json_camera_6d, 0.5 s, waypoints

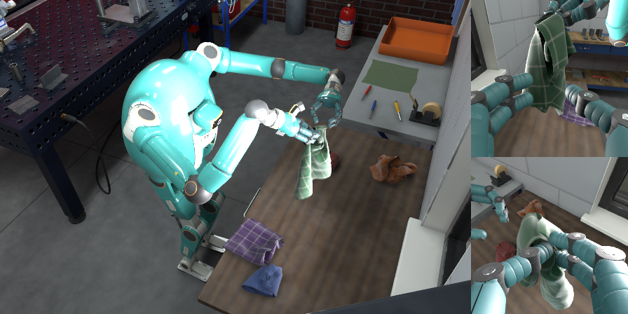R 255 -77 1323, 82 24 52, 25 67 -70, 0, tips 0 -5 142, 12 7 145, -12 7 145. L 314 -129 1449, -33 76 -56, -94 -20 28, 34, tips 0 26 145, 12 -26 146, -12 -26 146. Base. Camera 2078, -4 -71 -70
{"right": {"position": [0.255, -0.077, 1.323], "rotation": [0.517, -0.704, -0.487, 0.246, 0.667, -0.704], "gripper": 0.000, "thumb": [0.000, -0.005, 0.142], "index": [0.012, 0.007, 0.145], "middle": [-0.012, 0.007, 0.145]}, "left": {"position": [0.314, -0.129, 1.449], "rotation": [-0.101, -0.621, -0.777, -0.938, -0.201, 0.282], "gripper": 0.034, "thumb": [0.000, 0.026, 0.145], "index": [0.012, -0.026, 0.146], "middle": [-0.012, -0.026, 0.146]}, "base": [0.000, 0.000, 0.000]}

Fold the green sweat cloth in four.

{"right": {"position": [0.255, -0.077, 1.323], "rotation": [0.516, -0.704, -0.487, 0.247, 0.667, -0.703], "gripper": 0.000, "thumb": [0.000, 0.011, 0.133], "index": [0.012, -0.007, 0.138], "middle": [-0.012, -0.007, 0.138]}, "left": {"position": [0.301, -0.111, 1.422], "rotation": [-0.046, -0.714, -0.698, -0.873, -0.311, 0.376], "gripper": 0.032, "thumb": [0.000, 0.023, 0.145], "index": [0.012, -0.025, 0.146], "middle": [-0.012, -0.025, 0.146]}, "base": [0.000, 0.000, 0.000]}
